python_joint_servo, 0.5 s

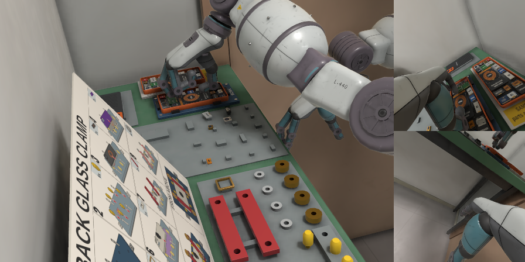R joints -16 13 -15 121 -6 -62 20, 351 -147 677, -9 -2 -100, 99 3 -9, 119, tips 21 -14 152, 30 130 154, 6 130 154. L joints 47 11 -57 98 1 -95 68, 653 -90 877, 1 0 -100, -97 -24 -1, 23, tips 24 -28 133, 25 -88 136, 9 -54 84. Torso joints 553. Base. Camera 585 902 1407, 6 -84 -54, -99 1 -11
right.servo_j([-0.281, 0.227, -0.258, 2.108, -0.110, -1.079, 0.341])
right.gripper.move(0.119)
right.move_thumb(0.021, -0.014, 0.152)
right.move_index(0.030, 0.130, 0.154)
right.move_middle(0.006, 0.130, 0.154)
left.servo_j([0.815, 0.194, -1.000, 1.713, 0.019, -1.664, 1.195])
left.gripper.move(0.023)
left.move_thumb(0.024, -0.028, 0.133)
left.move_index(0.025, -0.088, 0.136)
left.move_middle(0.009, -0.054, 0.084)
torso.move(0.553)
base.move(0.000, 0.000, 0.000)

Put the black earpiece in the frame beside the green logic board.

right.move_middle(0.006, 0.130, 0.155)
left.servo_j([0.834, 0.186, -0.980, 1.746, 0.032, -1.715, 1.174])
left.move_index(0.025, -0.088, 0.135)
left.move_middle(0.009, -0.054, 0.092)
